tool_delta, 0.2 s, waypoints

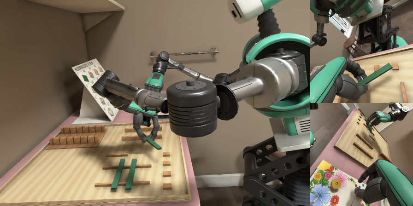R -19 313 1185, -18 98 2, -25 -3 -97, 4, tips 15 33 124, 16 61 126, 7 43 74, -10 41 66, -21 39 60. L -44 322 777, 3 100 2, -89 4 -46, 9, tips 15 -34 124, 24 -57 125, 6 -58 125, -10 -43 56, -22 -42 51. Base. Camera 385, -2 26 97, 100 7 0

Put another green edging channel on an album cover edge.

R492494500499501501499t500500500i500500500m500500500r500500500l500500500 L464480499500498481491t502478492i498510496m499510495r500500500l500500500 B500500500
